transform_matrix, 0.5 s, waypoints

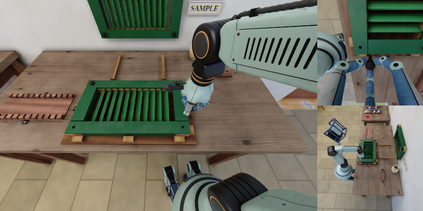R 259 33 141, 1 -1 -100, 75 -66 1, 18, tips 0 -16 146, 15 8 146, -15 9 146. Base. Head -11 56. Camera 46 196 517, 55 -11 -83, -19 -98 0
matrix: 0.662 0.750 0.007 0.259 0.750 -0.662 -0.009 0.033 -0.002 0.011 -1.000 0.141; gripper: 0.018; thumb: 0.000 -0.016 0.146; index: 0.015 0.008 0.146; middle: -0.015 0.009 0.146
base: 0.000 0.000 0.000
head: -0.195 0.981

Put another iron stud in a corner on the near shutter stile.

matrix: 0.663 0.749 -0.002 0.228 0.749 -0.663 -0.001 0.054 -0.002 -0.001 -1.000 0.124; gripper: 0.003; thumb: 0.000 -0.001 0.137; index: -0.005 -0.003 0.133; middle: 0.005 -0.003 0.133
